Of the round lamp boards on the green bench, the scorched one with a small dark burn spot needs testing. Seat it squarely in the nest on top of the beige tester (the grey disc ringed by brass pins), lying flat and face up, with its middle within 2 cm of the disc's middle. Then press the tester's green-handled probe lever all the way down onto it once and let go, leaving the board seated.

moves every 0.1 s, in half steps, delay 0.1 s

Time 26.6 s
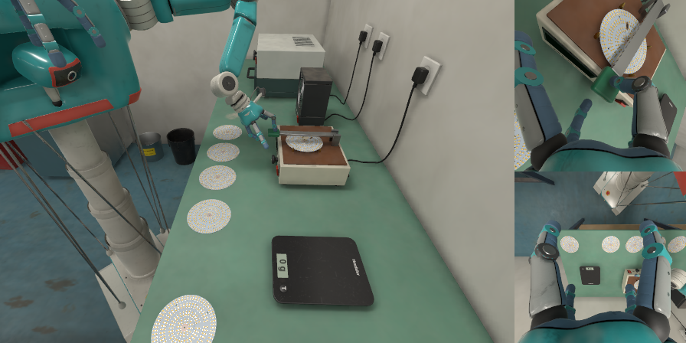C540 R422524345500600500572500569126t500427623i572500623m500572623r428500623e365483302 L509610428564576499576436499041t500527623i596500608m500473623r404500609e490514474

L500512502t500495499
L500498500500500500500t500495499
L502496502500500502500
hold
hold
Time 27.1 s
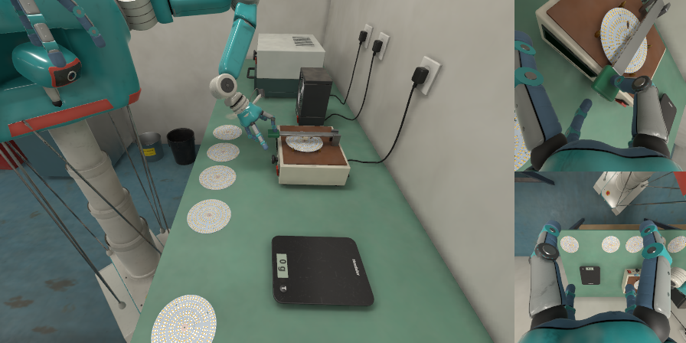C540 R422524345500600500572500569126t500427623i572500623m500572623r428500623e365483302 L509610428565576499576435499042t500528623i596500608m500473623r404500609e490515474

hold
hold
L506482501501500504500
L511458502501500506500t500495498
L517436502501500506500
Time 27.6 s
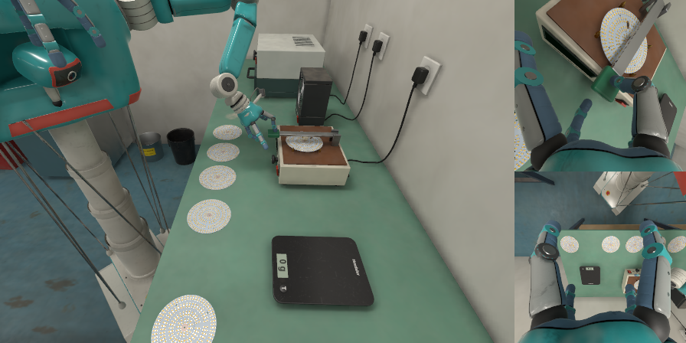C540 R422524345500600500572500569126t500427623i572500623m500572623r428500623e365483302 L509610428565576499576435499041t500527623i596500608m500473623r404500609e489513475

L525422501501500506500t500497499
L535414500501500506500t500498500
L541412501501500506500t500499500
L551416501t500500501
L560420501499500504500
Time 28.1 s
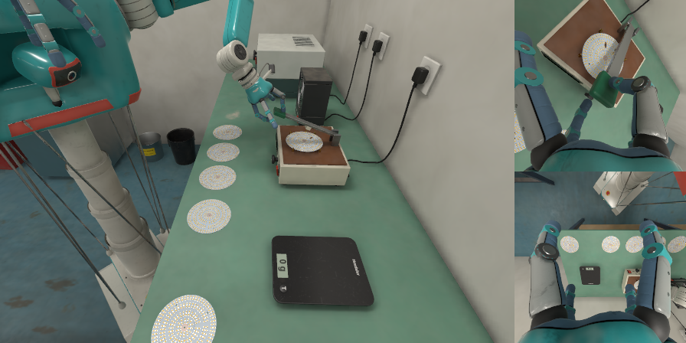C540 R422524345500600500572500569126t500427623i572500623m500572623r428500623e365483302 L516589428561579499579439498039t500525622i596500608m500473623r404500609e482502486

L566426499499500506500t500500501
L567432499t500499499
L568442501501500504500
L566448499501500504500t500501499m500496500
L555452500499500504500t500510499m500488500e503486487
